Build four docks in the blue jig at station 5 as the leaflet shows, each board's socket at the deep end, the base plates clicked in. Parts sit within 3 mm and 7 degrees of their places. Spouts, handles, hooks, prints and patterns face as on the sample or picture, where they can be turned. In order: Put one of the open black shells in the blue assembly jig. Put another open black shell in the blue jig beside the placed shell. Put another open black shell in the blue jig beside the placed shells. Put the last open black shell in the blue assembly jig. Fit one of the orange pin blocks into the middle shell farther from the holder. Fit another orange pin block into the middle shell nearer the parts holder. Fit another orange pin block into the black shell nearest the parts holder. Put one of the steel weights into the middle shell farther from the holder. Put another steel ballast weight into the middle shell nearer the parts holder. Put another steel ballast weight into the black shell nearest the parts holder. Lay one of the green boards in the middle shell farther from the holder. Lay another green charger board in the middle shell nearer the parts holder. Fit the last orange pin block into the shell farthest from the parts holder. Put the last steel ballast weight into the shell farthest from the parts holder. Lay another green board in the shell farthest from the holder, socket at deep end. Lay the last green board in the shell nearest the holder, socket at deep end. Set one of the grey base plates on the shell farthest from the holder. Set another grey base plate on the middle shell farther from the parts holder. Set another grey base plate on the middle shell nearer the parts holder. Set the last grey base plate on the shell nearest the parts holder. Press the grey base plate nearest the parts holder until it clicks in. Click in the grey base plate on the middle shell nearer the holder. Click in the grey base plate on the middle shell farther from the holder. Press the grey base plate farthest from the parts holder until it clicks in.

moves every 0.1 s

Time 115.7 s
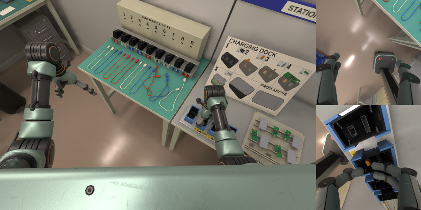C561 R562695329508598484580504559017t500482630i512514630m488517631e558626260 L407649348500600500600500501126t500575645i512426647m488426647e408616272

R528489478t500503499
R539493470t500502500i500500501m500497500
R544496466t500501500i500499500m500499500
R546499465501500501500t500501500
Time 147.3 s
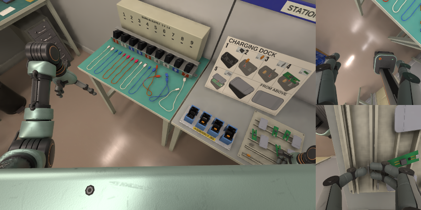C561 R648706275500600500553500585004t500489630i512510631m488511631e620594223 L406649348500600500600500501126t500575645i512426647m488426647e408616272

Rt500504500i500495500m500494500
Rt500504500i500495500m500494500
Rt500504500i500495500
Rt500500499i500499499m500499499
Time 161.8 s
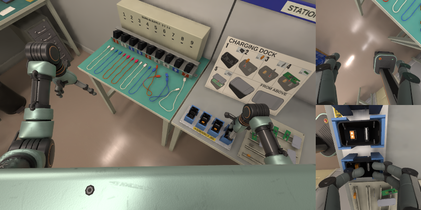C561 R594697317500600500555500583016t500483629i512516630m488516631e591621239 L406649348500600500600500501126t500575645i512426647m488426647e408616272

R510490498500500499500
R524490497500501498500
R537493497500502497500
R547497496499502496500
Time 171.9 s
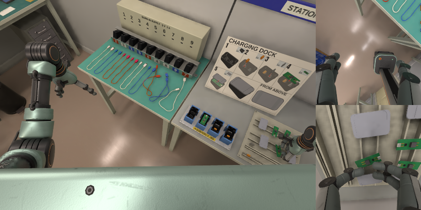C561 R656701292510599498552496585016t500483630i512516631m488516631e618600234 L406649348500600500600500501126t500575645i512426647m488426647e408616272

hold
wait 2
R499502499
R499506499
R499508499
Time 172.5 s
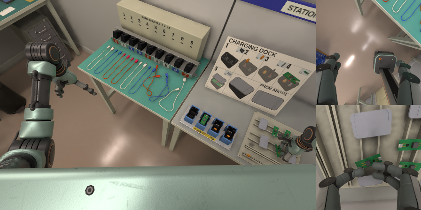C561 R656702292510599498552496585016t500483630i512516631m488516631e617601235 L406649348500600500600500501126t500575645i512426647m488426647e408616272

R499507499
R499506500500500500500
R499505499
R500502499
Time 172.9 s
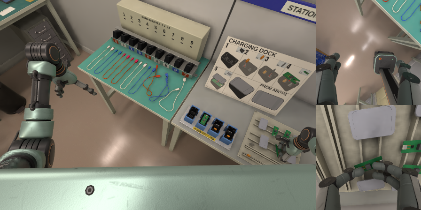C561 R656706292510599498552497585016t500483630i512516631m488516631e615603237 L406649348500600500600500501126t500575645i512426647m488426647e408616272

R500500499
hold
hold
Rt500505500i500495500m500496500
Rt500506500m500495500
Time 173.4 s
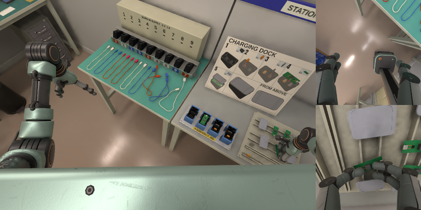C561 R656706292510599498552496585014t500484630i512515631m488515631e615604237 L406649348500600500600500501126t500575645i512426647m488426647e408616272

Ri500494500m500495500
Rt500504500i500494500m500495500
Rt500503500i500494500m500495500
Rt500498500i500499499m500495500
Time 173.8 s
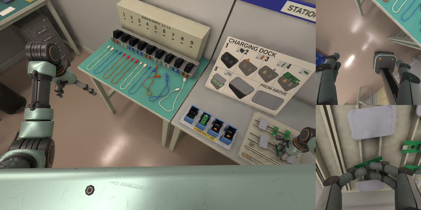C561 R656706292510599498552496585004t500488630i512511632m488509631e615604237 L406649348500600500600500501126t500575645i512426647m488426647e408616272

Rt500500499i500497498m500499499
Rt500502498m500500499
R499498499
R499490500i500497499
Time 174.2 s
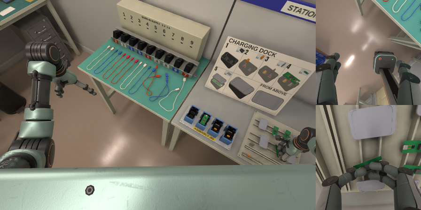C561 R656706292510599498552496585004t500487630i512510631m488507630e615603237 L406649348500600500600500501126t500575645i512426647m488426647e408616272

R497481501
R487473504500501500500
R473471508500502500500
R461476513500504500500
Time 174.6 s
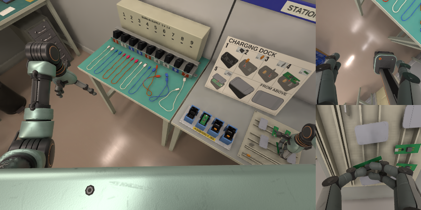C561 R650697294510599498553496584004t500487630i512510632m488507630e619597232 L406649348500600500600500501126t500575645i512426647m488426647e407616272

R453484517500505501500
R447491519500507501500
R447496519500507500500
R447497520500508500500
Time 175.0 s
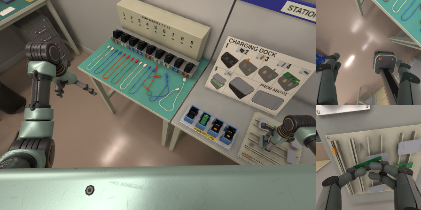C561 R633693301510599497560497580004t500487630i512510632m488507630e615603231 L406649348500600500600500501126t500575645i512426647m488426647e408616272

R447497520500508500500
R448497519500508500500
R447497519500508501500
R448497519500508501500
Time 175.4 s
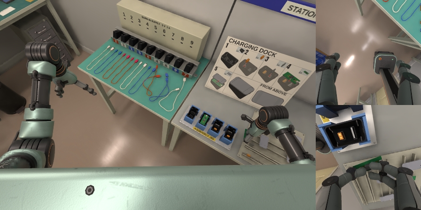C561 R612692309510599496568496573004t500487630i512510632m488507630e601615235 L406649348500600500600500501126t500575645i512426647m488426647e408616272

R447497520500508500500
R448497519500507500500
R449498518500506500500
R455500516500505500500
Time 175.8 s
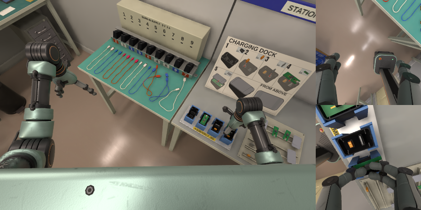C561 R588691318509599495577497564004t500487630i512510632m488507630e582625242 L407649348500600500600500501126t500575645i512426647m488426647e408616272

R464502513500503500500
R479505507500502500500
R490507503
hold
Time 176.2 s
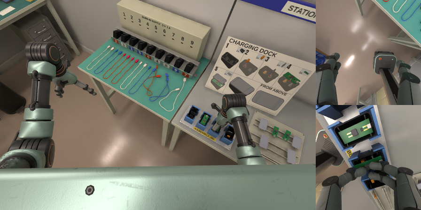C561 R578693322509599494579497562004t500487630i512510632m488507630e572627246 L407649348500600500600500501126t500575645i512426647m488426647e408616272

hold
hold
R500500499
hold
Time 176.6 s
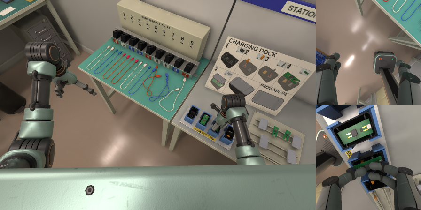C561 R578694323509599494579497562004t500487630i512510632m488507630e572627247 L407649348500600500600500501126t500575645i512426647m488426647e408616272

hold
hold
R501502499
R501505499500501500500
R501507499
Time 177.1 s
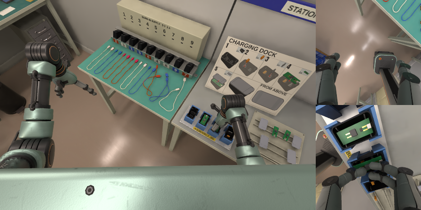C561 R578695323509599494579497561004t500487630i512510632m488507630e572627247 L407649348500600500600500501126t500575645i512426647m488426647e408616272

R500506499
R500503499
hold
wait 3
Rt500501499i500498499
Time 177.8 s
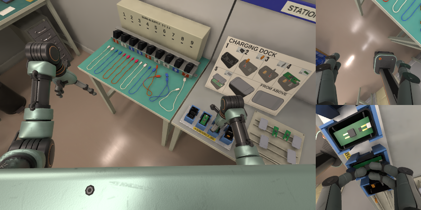C561 R578697323509599494579497561004t500487630i512510632m488507630e571627247 L407649348500600500600500501126t500575645i512426647m488426647e408616272

Rt500499500i500499500
R500498499t500498500i500502500m500502500
Rt500497500i500503500m500503500
R503495498500501500500t500495500i500506500m500507500
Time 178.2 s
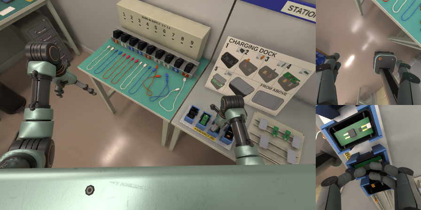C561 R578696323509599494579497561006t500486630i512511632m488508630e571627247 L407649348500600500600500501126t500575645i512426647m488426647e408616272

R507491497t500488499i500513499m500515500
R516489495501505500500t500484500i500517499m500518500
R528491492502511500500t500488500m500515501
R536494489503515500500
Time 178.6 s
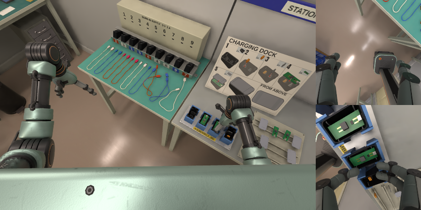C561 R584693321508600494584496555038t500471630i512526631m488525630e578626245 L407649348500600500600500501126t500575645i512426647m488426647e408616272

R538497488503518500500
R536499489503519500500m500502500
R533500490502520500500
R530499491502519500500
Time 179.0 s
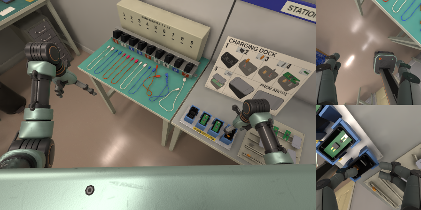C561 R598692317507600496595494531043t500469630i512530631m488529631e592621240 L406649348500600500600500501126t500575645i512426647m488426647e408616272

R529500491503519500500
R528500491503519500500
R529500490503519500500
R528499491503519501500
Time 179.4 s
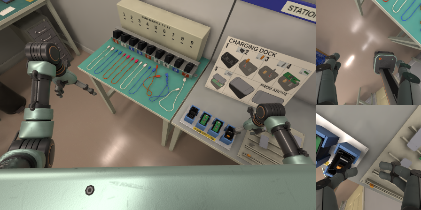C561 R610693313506600498600494504043t500469630i512530631m488530631e602615237 L406649348500600500600500501126t500575645i512426647m488426647e408616272

R528500491502518501500
R530500491502519501500
R531501490502519500500
R533502489502519500500
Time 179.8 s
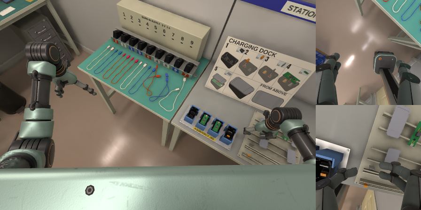C561 R623693310505600500597495477043t500469630i512530631m488530631e610608235 L406649348500600500600500501126t500575645i512426647m488426647e408616272

R536505489502518501500
R535510489502516501500
R530517491502511500500
R520519494501506500500
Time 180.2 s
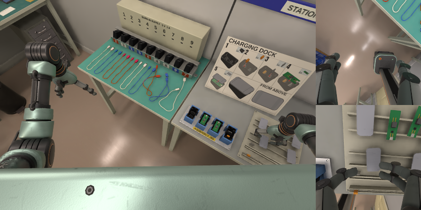C561 R636698306504600501590497456043t500469630i512530631m488530631e614605236 L406649348500600500600500501126t500575645i512426647m488426647e408616272

R510516497
R502509499
hold
hold
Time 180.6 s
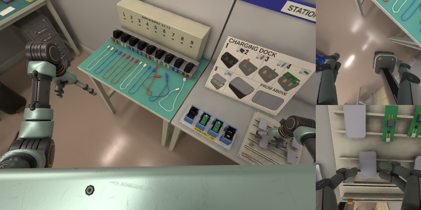C561 R639703305503600501589498454043t500469630i512530631m488530631e612607238 L406649348500600500600500501126t500575645i512426647m488426647e408616272

hold
R500502499
R499507499
R499510500
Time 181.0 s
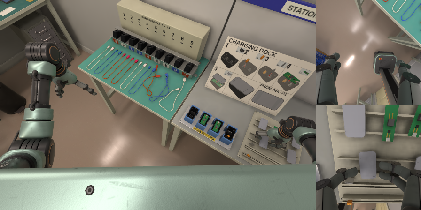C561 R639704305504600501589497454043t500469630i512530631m488530631e611608239 L406649348500600500600500501126t500575645i512426647m488426647e408616272

R499509500
R500506500
hold
hold
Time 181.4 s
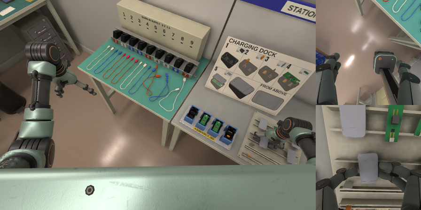C561 R639707305504600501589497454043t500469630i512530631m488530631e609609241 L406649348500600500600500501126t500575645i512426647m488426647e408616272

hold
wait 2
Rt500510500i500491500m500491500
Rt500503500i500499500m500499500
Rt500503499i500499499m500499499
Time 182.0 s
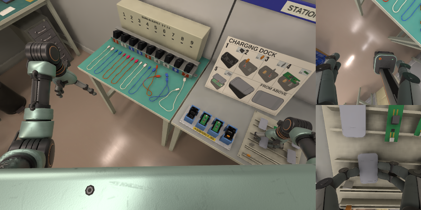C561 R639707305504600501589497454036t500473630i512526631m488526631e609609241 L406649348500600500600500501126t500575645i512426647m488426647e408616272

R499499499i500500499m500500499
R499495499t500502499i500498499m500498499
R498486499
R492476501
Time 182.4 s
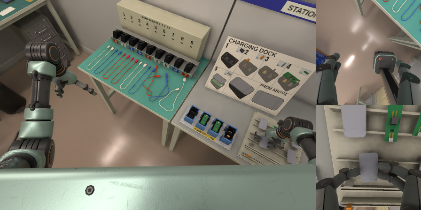C561 R639705305504600501589497454034t500474629i512526630m488526630e610608239 L406649348500600500600500501126t500575645i512426647m488426647e408616272

R482469504
R499499499t500501501i500497501m500497501
Rt500503501i500496501m500496501
Rt500503500i500496500m500496500
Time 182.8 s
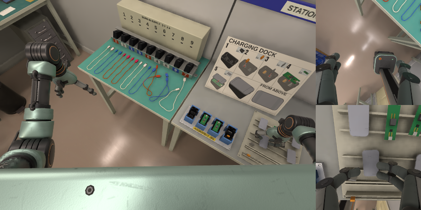C561 R638702306504600501589497454032t500475629i512524630m488524630e612607239 L407649348500600500600500501126t500575645i512426647m488426647e408616273

Rt500503500i500495500m500495500
Rt500503500i500496500m500496500
Rt500503500
Rt500499500i500499500m500499500
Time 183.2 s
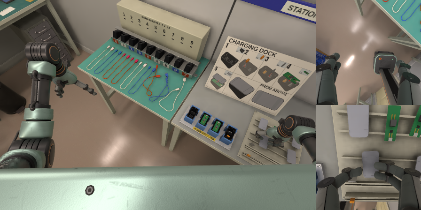C561 R638702306504600501589497454022t500479630i512519631m488519631e611607238 L406649348500600500600500501126t500575645i512426647m488426647e408616272

Rt500500499i500498499m500498499
R500498499t500499499i500500499m500500499
R500497499t500496500i500505500m500505500
Rt500492501i500510501m500510501
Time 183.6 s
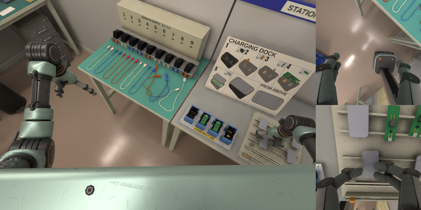C561 R638702306504600501589497454022t500479629i512518630m488518630e612607238 L406649348500600500600500501126t500575645i512426647m488426647e408616272

Rt500491501i500511501m500510501
Rt500494500i500507500m500507500
hold
Rt500499500
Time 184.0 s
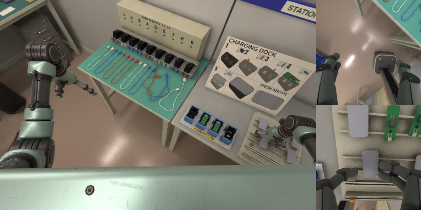C561 R638702306504600501589497454042t500470629i512529630m488529631e612607238 L406649348500600500600500501126t500575645i512426647m488426647e408616272

hold
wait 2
R500497499
R500490499
R500481499
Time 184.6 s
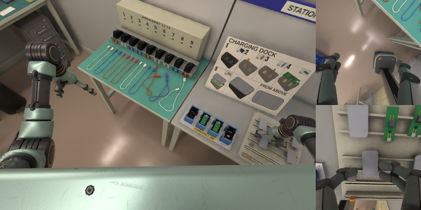C561 R638700305504600501589497454043t500469630i512529630m488529630e613606237 L406649348500600500600500501126t500575645i512426647m488426647e408616272

R499475499
R499473499
R499479499
R499486499
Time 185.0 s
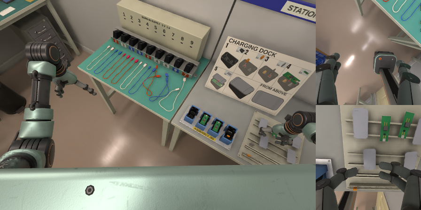C561 R638691306504600502589497454043t500469630i512529630m488529630e618599234 L406649348500600500600500501126t500575645i512426647m488426647e408616272

R499494499
hold
R500499499
hold
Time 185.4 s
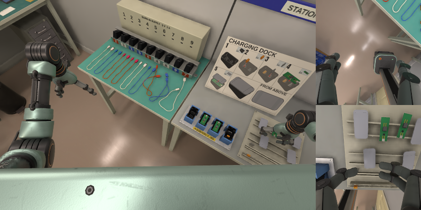C561 R638689306504600501589497454043t500469630i512529630m488529630e619598234 L406649348500600500600500501126t500575645i512426647m488426647e408616272

hold
hold
B499496506
B496485521
B494472540
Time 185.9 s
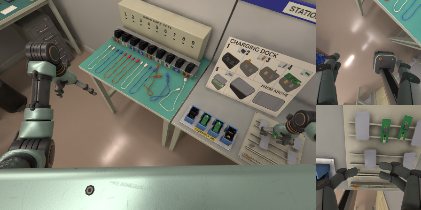C561 R639689305504600501589497454043t500469630i512529630m488529630e621598234 L407649348500600500600500501126t500575645i512426647m488426647e409616272

B492461555
B491458559
B491462552
B494473538
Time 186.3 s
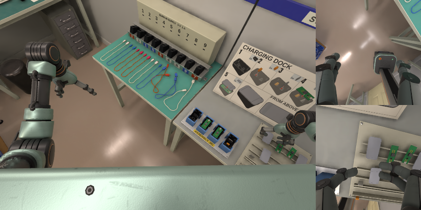C561 R637690306503600501589498454043t500469630i512529630m488529630e618598235 L406648348500600500600500501126t500575645i512426647m488426647e406616273

B498488518
hold
hold
hold
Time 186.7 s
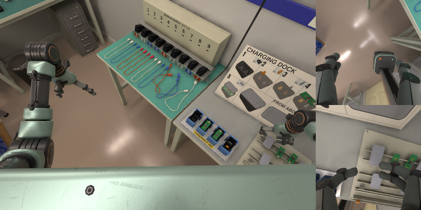C561 R637689306504600501589497454043t500469630i512529630m488529630e619598234 L406649348500600500600500501126t500575645i512426647m488426647e407615272

hold
hold
hold
hold
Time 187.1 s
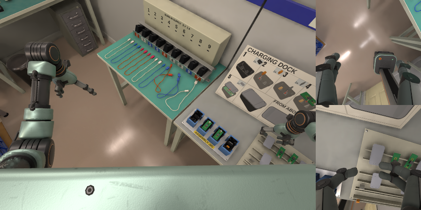C561 R638690306504600501589497454043t500469630i512529630m488529630e619598234 L406649348500600500600500501126t500575645i512426647m488426647e408616272

hold
hold
hold
R497498496500499500500t500510500i500492500m500492500
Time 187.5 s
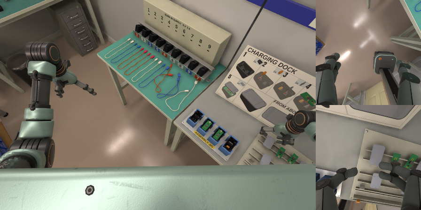C561 R638689306504600501589497454043t500469630i512529630m488529630e620598234 L407649348500600500600500501126t500575645i512426647m488426647e408616272

R493496490499496500500t500513500i500488500m500488500
R487496482499492500500t500512500i500488500m500488500
R479496476498487500500t500507500i500495500m500495500
R475498473497483500500t500504500i500495500m500495500
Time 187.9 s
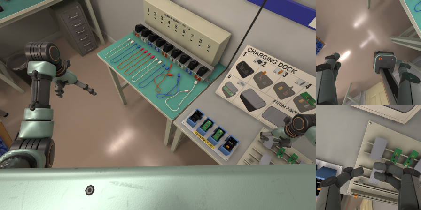C561 R633689300504600500593497464018t500482630i512518630m488518631e622594229 L406649348500600500600500501126t500575645i512426647m488426647e407616272

R475498473496481501500t500494499i500499500m500498500
R478499475496481501500t500496498i500497499m500497499
R480499476496481501500t500498500i500499500m500499500
R480499476496480501500t500503499m500499499
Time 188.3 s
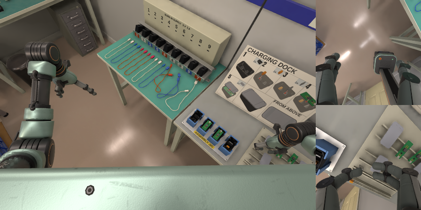C561 R623688290504600496599496491019t500479629i512515630m488515630e624589224 L406649348500600500600500501126t500575645i512426647m488426647e408616272

R480499477497481502500t500504501i500499501m500499501
R480500477497481502500t500502500i500499500m500499500
R479500476496481502500t500502500i500498500m500498500
R477503475496481502500i500499500m500499500
